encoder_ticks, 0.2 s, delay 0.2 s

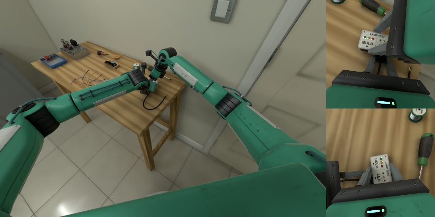R joints 63 17 -50 68 -116 76 -23, 781 -63 40, 28 44 -86, 86 -51 2, 54. L joints 73 16 -84 83 47 -60 -135, 726 -58 18, 55 -30 -78, -48 -88 0, 31. Torso joints 541. Camera 133 -15 529, 64 -13 -76, -19 -98 0
2761,2245,1476,2823,728,2914,1781,54,2880,2225,1097,2996,2587,1363,514,31,541

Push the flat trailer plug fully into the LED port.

2758,2241,1477,2823,736,2920,1787,44,2883,2227,1096,2981,2610,1394,463,21,541
